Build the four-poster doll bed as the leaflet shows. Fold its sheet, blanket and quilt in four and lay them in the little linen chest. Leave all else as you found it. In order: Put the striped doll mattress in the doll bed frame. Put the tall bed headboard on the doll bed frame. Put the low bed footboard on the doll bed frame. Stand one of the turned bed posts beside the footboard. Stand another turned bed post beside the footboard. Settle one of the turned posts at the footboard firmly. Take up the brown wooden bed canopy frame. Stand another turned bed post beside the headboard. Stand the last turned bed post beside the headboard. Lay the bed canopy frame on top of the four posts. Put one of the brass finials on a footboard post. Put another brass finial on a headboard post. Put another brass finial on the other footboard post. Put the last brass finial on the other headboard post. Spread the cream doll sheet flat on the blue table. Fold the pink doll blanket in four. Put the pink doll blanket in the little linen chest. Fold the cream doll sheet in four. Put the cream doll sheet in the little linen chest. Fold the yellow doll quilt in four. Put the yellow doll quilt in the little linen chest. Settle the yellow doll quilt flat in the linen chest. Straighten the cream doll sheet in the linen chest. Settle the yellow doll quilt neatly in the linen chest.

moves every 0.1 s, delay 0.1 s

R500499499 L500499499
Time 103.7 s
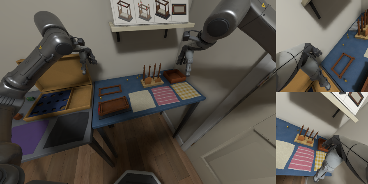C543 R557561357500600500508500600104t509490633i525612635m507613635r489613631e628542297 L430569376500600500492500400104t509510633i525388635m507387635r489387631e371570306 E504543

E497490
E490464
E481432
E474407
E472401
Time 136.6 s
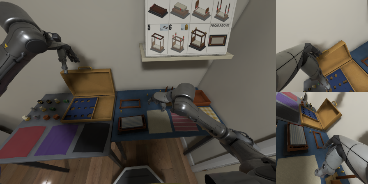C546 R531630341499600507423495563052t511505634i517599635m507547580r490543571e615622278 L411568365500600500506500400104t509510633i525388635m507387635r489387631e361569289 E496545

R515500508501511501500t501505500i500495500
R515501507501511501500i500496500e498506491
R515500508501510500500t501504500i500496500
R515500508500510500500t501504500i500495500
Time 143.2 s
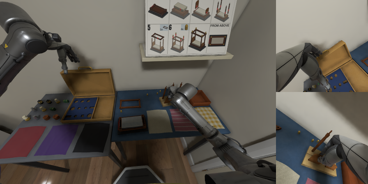C546 R562642369500600509496491600000t517542634i518558635m507548568r489547560e607631273 L411568365500600500506500400104t509510633i525388635m507387635r489387631e361569289 E496545

R500487499t502520492
R499480497500499501500t502520492
R495475494500497501500t502520492
R487474486500491500500t502520492
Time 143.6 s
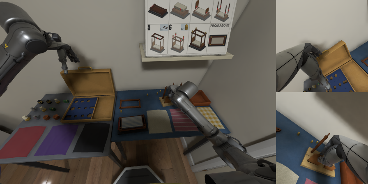C546 R561636369499600509495491599000t517542634i518558635m507548568r489547560e608629276 L411568365500600500506500400104t509510633i525388635m507387635r489387631e361569288 E496545

R480476479500486500500t502520492
R474479475500483500500t502520492
R471482475499482501500t502520492
R469486477499481501500t502520492
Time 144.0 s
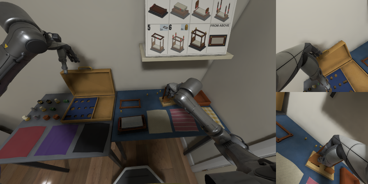C546 R552627361498600509476491597000t517542634i518558635m507548568r489547560e610627278 L411568365500600500506500400104t509510633i525388635m507387635r489387631e361569289 E496545

R468491479499481500500t502520492
R466495481500481500500t502520492
R465497482500481501500t502520492
R464498482500481501500t502520492
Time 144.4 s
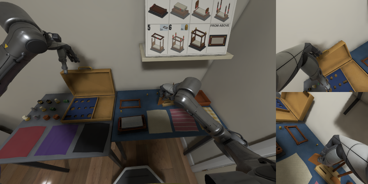C546 R539624353496600508452491587000t517542634i518558635m507548568r489547560e609626281 L411568365500600500506500400104t509510633i525388635m507387635r489387631e361569289 E496545

R464498482500481501500t502520492
R464499482500481501500t502520492
R464499482500481501500t502520492
R464499482499482501500t502520492
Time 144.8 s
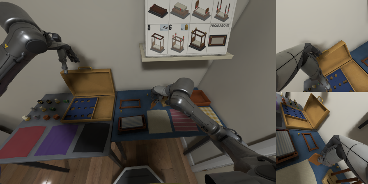C546 R524624346494600507431491572000t517542634i518558635m507548568r489547560e605625286 L411568365500600500506500400104t509510633i525388635m507387635r489387631e361569289 E496545

R463498482499482500500t502520492
R463498482500481500500t502520492
R464499483500481501500t502520492e481499516
R465499483500481501500t502520492e479500515
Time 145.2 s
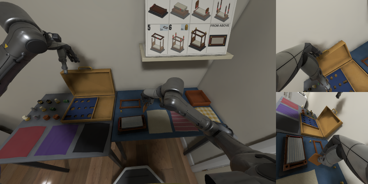C546 R509623339493600505415491551000t517542634i518558635m507548568r489547560e598624293 L411568365500600500506500400104t509510633i525388635m507387635r489387631e361569289 E496545

R465498483500482501500t502520492
R464498482500482501500t502520492
R464498482500481501500t502520492
R465499482500481500500t502520492
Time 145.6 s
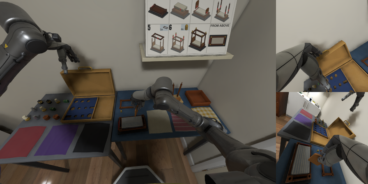C546 R494623333492600503404491528000t517542634i518558635m507548568r489547560e589623300 L411568365500600500506500400104t509510633i525388635m507387635r489387631e361569288 E496545

R465498483500482500500t502520492
R465498483500482501500t502520492
R466499483500483501500t502520492
R472503486500486501500t502520492e475499508
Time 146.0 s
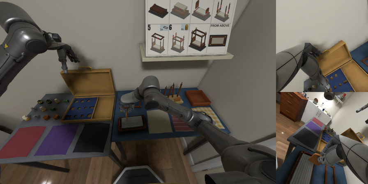C546 R479623326491600501400491502000t517542634i518558635m507548568r489547560e579620308 L411568365500600500506500400104t509510633i525388635m507387635r489387631e362569288 E496545

R479507490500491501500t502520492
R487511494500495501500t502520492
R492511498t502520492
R497507499t502520492
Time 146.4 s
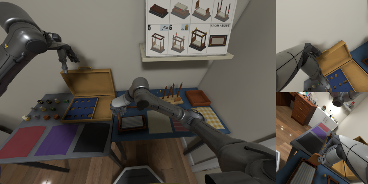C546 R471626323491600500401491490000t517542634i518558635m507548568r489547560e573621308 L411568365500600500506500400104t509510633i525388635m507387635r489387631e362569288 E496545

Rt502520492
Rt502520492
Rt501520492
Rt501520492
R501501499500501499500t501520492
R501504498500501498500t501520492
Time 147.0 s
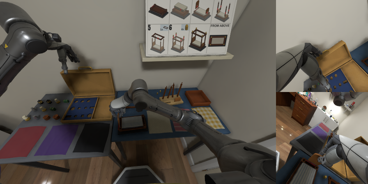C546 R470628323491600500401491490000t517542634i518558635m507548568r489547560e573621308 L411568365500600500506500400104t509510633i525388635m507387635r489387631e362569288 E496545

R502505498500500498500t501520492
R502505498500500498500t501520492
R502505498t501520492
R501504498t501520492
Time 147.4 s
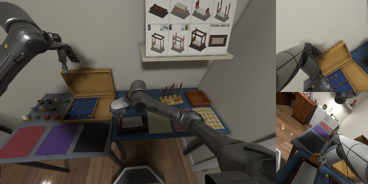C546 R471630323494600500401494491000t517542634i518558635m507548568r489547560e573622307 L411568365500600500506500400104t509510633i525388635m507387635r489387631e362569288 E496545

R501502498t501520492
Rt501520492
Rt501520492
Rt501520492
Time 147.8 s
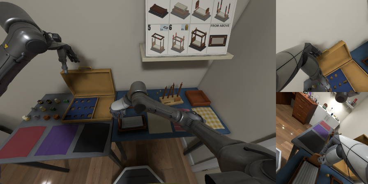C546 R471631322494600500401494491000t517542634i518558635m507548568r489547560e573622307 L411568365500600500506500400104t509510633i525388635m507387635r489387631e362569288 E496545

Rt501520492
R501501499t501520492
R501502499t501520492
R501503499t501520492
R501503500t501520492
R501503499t501520492
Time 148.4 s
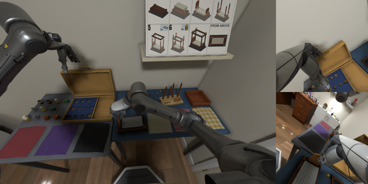C546 R471633322494600500401494491000t517542634i518558635m507548568r489547560e573623306 L411568365500600500506500400104t509510633i525388635m507387635r489387631e362569288 E496545

R501503499t501520492
R501503499t501520492
R501503499t501520492
R501503499t501520492
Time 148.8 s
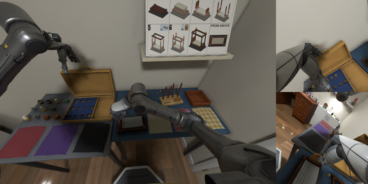C546 R471634322494600500401494491000t517542634i518558635m507548568r489547560e574623306 L411568365500600500506500400104t509510633i525388635m507387635r489387631e362569288 E496545

R501503499t501520492
R501503499t501520492
R501503499t501520492
R501503499t501520492
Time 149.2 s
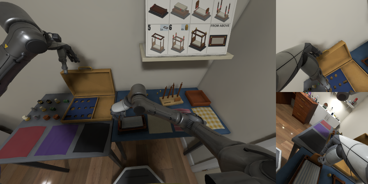C546 R471636322494600500401494491000t517542634i518558635m507548568r489547560e574624305 L411568365500600500506500400104t509510633i525388635m507387635r489387631e362569288 E496545

R501502499t501520492
R501503499t501520492
R501504499t501520492
R501499499t501519492
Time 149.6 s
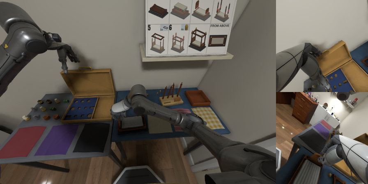C546 R470636323493600500401493491000t517542634i518558635m507548568r489547560e574624305 L411568365500600500506500400104t509510633i525388635m507387635r489387631e362569289 E496545

Rt501519492
Rt501520492
Rt501520492
Rt501520492
Rt501520492
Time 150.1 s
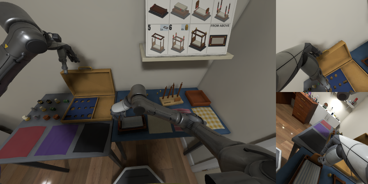C546 R470636322494600500401494491000t517542634i518558635m507548568r489547560e574624305 L411568365500600500506500400104t509510633i525388635m507387635r489387631e362569289 E496545

Rt501520492
R501501499t501520492
R501503499t501520492
R501504499t501520492
Rt501519492
Rt501519492i503483492
R501504500t501519492
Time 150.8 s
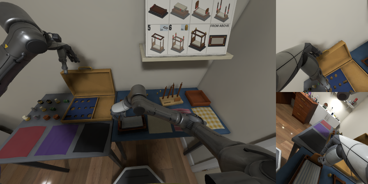C546 R470636323493600500401493491000t517542634i518558635m507548568r489547560e574624305 L411568365500600500506500400104t509510633i525388635m507387635r489387631e362569289 E496545

Rt501519493
R501504499t501519493
Rt500519493
Rt500519493
Rt500519493
Rt500519493i503483493
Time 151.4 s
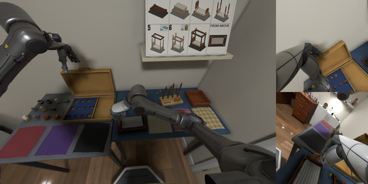C546 R470636323493600500401493491000t517542634i518558635m507548568r489547560e574624305 L411568366500600500506500400104t509510633i525388635m507387635r489387631e362569289 E496545

R501499499500500500500t500519493
Rt500519493
Rt500519493
Rt500519493
Rt500519493
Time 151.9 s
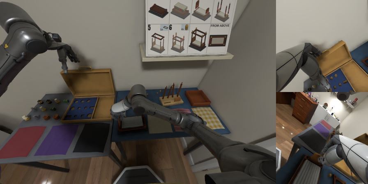C546 R470636322493600500401493491000t517542634i518559635m507548568r489547560e574624305 L411568365500600500506500400104t509510633i525388635m507387635r489387631e362569289 E496545

R501499499t500519492
Rt500519492
Rt500519492
Rt500519492
Rt500514495i502486495
Rt500505499i501495499
Rt500499500i500501500
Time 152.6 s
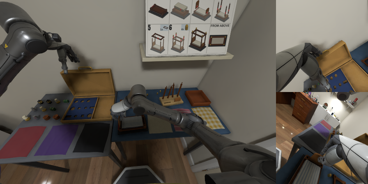C546 R470636322493600500401493491000t517542634i517559635m507548568r489547560e574624305 L411568365500600500506500400104t509510633i525388635m507387635r489387631e362569289 E496545

hold
Rt500500499
Rt500500499i500501500
Rt500498500i500503500
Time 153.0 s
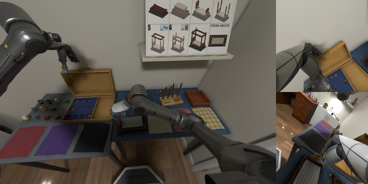C546 R470636322494600500401494491000t517540634i518561635m507548568r489547560e574624305 L411568365500600500506500400104t509510633i525388635m507387635r489387631e362569288 E496545

Rt499493500i499508499m500500502r500499503
Rt499493501i499507500m500500505r500497506
Rm500499504r500497507
Rm500499507r500498507
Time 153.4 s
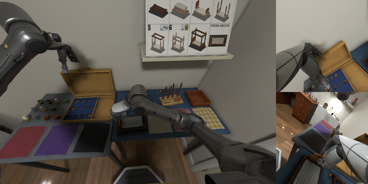C546 R470636322494600500401494491008t516534634i517568635m507548572r489545565e574624305 L411568365500600500506500400104t509510633i525388635m507387635r489387631e362569288 E496545

Rt500499500m500500505
Rm500501504r500500503
Rm500500502
Rm500500502
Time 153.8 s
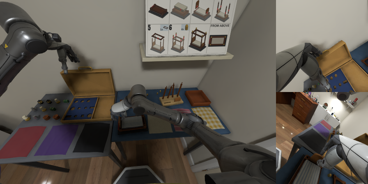C546 R470636322494600500401494491009t516533634i517569635m507548577r489543571e574624305 L411568365500600500506500400104t509510633i525388635m507387635r489387631e362569288 E496545

Rm500500502
Rm500500502
R501497499
R501493499
